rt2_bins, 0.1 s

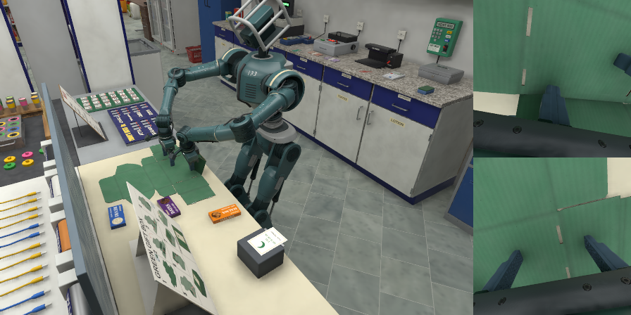R 510 -98 15, 0 0 -100, -2 -100 0, 100. L 449 57 29, -13 -17 -98, -1 -99 17, 0. Base. Camera 894 1282 906, -41 -73 -54, -87 50 -1

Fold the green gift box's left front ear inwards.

0 128 128 128 128 128 128 23 143 131 131 134 120 128 255 128 128 128
